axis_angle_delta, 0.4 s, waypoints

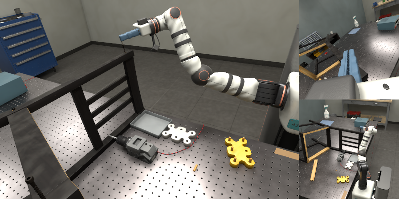R 252 -706 391, 77 -62 -15, -64 -76 -14, 3. Camera 876 -182 627, -68 -47 -56, -51 86 -10

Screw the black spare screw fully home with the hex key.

position: 0.4 0.0 -0.4; rotation: 0.05 0.16 -0.99 31.9; gripper: 0.0
